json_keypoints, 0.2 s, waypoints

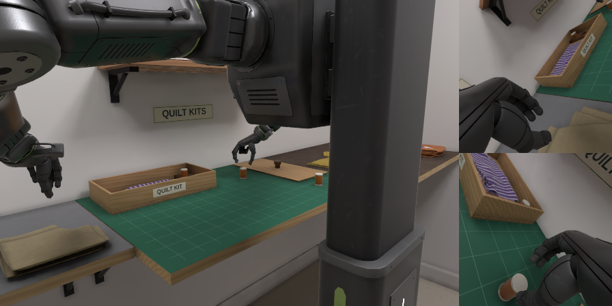R 540 -307 72, 11 8 -99, 81 57 14, 42, tips 13 12 105, 20 66 106, 6 67 105, -9 34 55, -18 33 50. L 383 399 151, 25 -15 -96, -81 50 -30, 22, tips 13 -22 104, 18 -56 105, 3 -57 105, -10 -57 102, -24 -59 92. Base. Camera -329 532 336, 74 -65 -19, -66 -75 -2
{"right": {"points": [527.1, -316.6, 190.6, 515.5, -324.5, 67.5, 565.5, -289.6, 75.9], "thumb": [12.7, 12.4, 104.7], "index": [19.5, 66.1, 105.5], "middle": [5.6, 66.9, 105.2], "ring": [-8.7, 34.2, 54.9], "little": [-18.2, 33.0, 49.6]}, "left": {"points": [352.5, 416.8, 266.0, 365.9, 409.2, 145.2, 400.1, 388.2, 157.6], "thumb": [12.7, -22.1, 104.5], "index": [17.8, -56.4, 105.2], "middle": [3.0, -56.9, 104.9], "ring": [-10.4, -56.9, 101.8], "little": [-23.5, -58.8, 91.8]}, "base": [0.0, 0.0, 0.000]}

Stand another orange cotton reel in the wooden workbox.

{"right": {"points": [527.0, -317.5, 163.9, 515.4, -325.5, 40.8, 565.7, -290.3, 49.3], "thumb": [12.8, 12.0, 104.7], "index": [19.5, 66.4, 105.5], "middle": [5.6, 67.0, 105.1], "ring": [-8.7, 34.3, 54.3], "little": [-17.6, 33.3, 49.4]}, "left": {"points": [352.4, 416.7, 266.1, 365.7, 409.1, 145.2, 400.1, 388.0, 157.7], "thumb": [12.6, -21.4, 104.3], "ring": [-10.7, -56.1, 102.3]}, "base": [-0.2, -0.1, 0.000]}
